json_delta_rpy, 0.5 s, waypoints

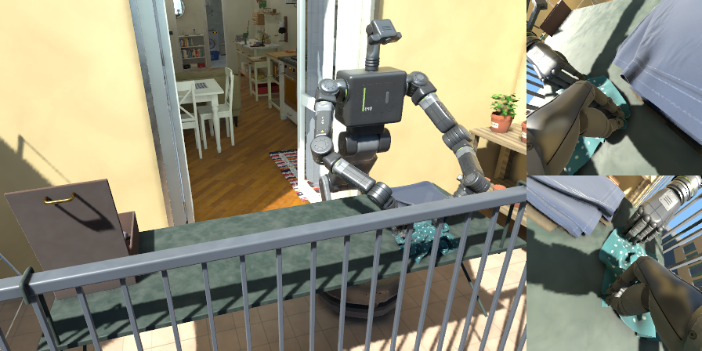R 507 -90 765, 0 0 -100, 3 100 0, 0, tips 14 38 125, 19 50 125, 4 50 125, -12 47 122, -28 49 109. L 492 103 766, 0 0 -100, 29 96 0, 0, tips 16 -41 125, 24 -51 126, 4 -51 125, -13 -47 122, -28 -49 109. Base. Camera 1647 -836 1623, -89 16 -42, 20 98 -4

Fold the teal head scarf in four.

{"right": {"position": {"x": 1.3, "y": -3.9, "z": 37.8}, "rotation": {"roll": -0.1, "pitch": 0.3, "yaw": -0.2}, "thumb": {"thumb_x": 4.5, "thumb_y": 29.3, "thumb_z": -12.9}, "index": {"index_x": 0.0, "index_y": -16.9, "index_z": -6.9}, "middle": {"middle_x": 0.4, "middle_y": -7.1, "middle_z": -3.8}, "little": {"little_x": 0.1, "little_y": 0.0, "little_z": 0.0}}, "left": {"position": {"x": 1.2, "y": 2.6, "z": 38.1}, "rotation": {"roll": 0.1, "pitch": 0.0, "yaw": 0.5}, "thumb": {"thumb_x": 3.1, "thumb_y": -29.9, "thumb_z": -14.3}, "index": {"index_x": -5.2, "index_y": 16.7, "index_z": -7.7}, "middle": {"middle_x": 1.0, "middle_y": 6.7, "middle_z": -3.7}, "ring": {"ring_x": 0.1, "ring_y": 0.1, "ring_z": -0.5}, "little": {"little_x": 0.1, "little_y": 0.0, "little_z": 0.0}}, "base": {"forward": -0.4, "left": 0.1, "turn_left": 0.0}}
